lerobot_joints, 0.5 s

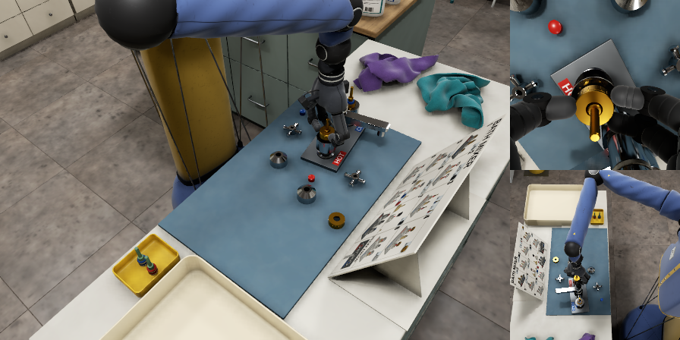R joints 90 24 -110 111 -71 -7 12, 642 -32 94, 0 0 -100, -96 28 0, 31, tips 0 -29 159, 15 24 158, -15 24 158. Torso joints 860. Camera 1189 -670 885, -55 39 -74, 64 76 -7
{"j1.pos": 90.4, "j2.pos": 24.0, "j3.pos": -110.1, "j4.pos": 111.1, "j5.pos": -71.3, "j6.pos": -6.7, "j7.pos": 12.4, "grip.pos": 20, "thumb_x.pos": 0.0, "thumb_y.pos": -29.2, "thumb_z.pos": 158.5, "index_x.pos": 15.2, "index_y.pos": 24.4, "index_z.pos": 158.5, "middle_x.pos": -15.2, "middle_y.pos": 24.0, "middle_z.pos": 158.4, "t1.pos": 859.6}

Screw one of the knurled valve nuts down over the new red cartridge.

{"j1.pos": 90.8, "j2.pos": 23.6, "j3.pos": -110.9, "j4.pos": 111.2, "j5.pos": -70.8, "j6.pos": -6.9, "j7.pos": 3.1, "grip.pos": 23, "thumb_x.pos": 0.0, "thumb_y.pos": -30.5, "thumb_z.pos": 158.5, "index_x.pos": 15.2, "index_y.pos": 26.0, "index_z.pos": 158.5, "middle_x.pos": -15.2, "middle_y.pos": 25.3, "middle_z.pos": 158.5, "t1.pos": 861.4}
